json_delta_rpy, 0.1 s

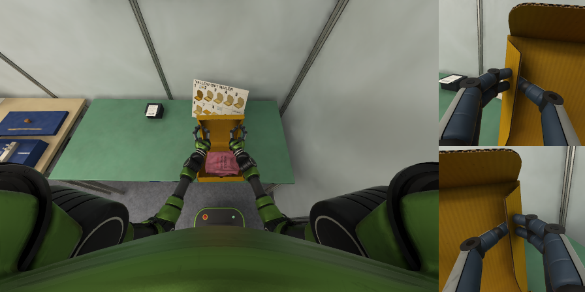R 603 -119 275, 98 -16 11, -16 -99 -1, 0, tips 0 -7 144, 12 9 145, -12 11 145. L 601 111 276, 98 16 11, 16 -99 1, 0, tips 0 8 144, 12 -7 144, -12 -9 145. Base. Head 0 62. Camera 94 -1 993, 47 0 -88, 0 -100 0

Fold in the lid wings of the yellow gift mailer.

{"right": {"position": {"x": -0.6, "y": -0.5, "z": 1.0}, "rotation": {"roll": -0.1, "pitch": -0.2, "yaw": 0.8}}, "left": {"position": {"x": -0.5, "y": 0.7, "z": 1.0}, "rotation": {"roll": 0.1, "pitch": -0.1, "yaw": -0.6}}}
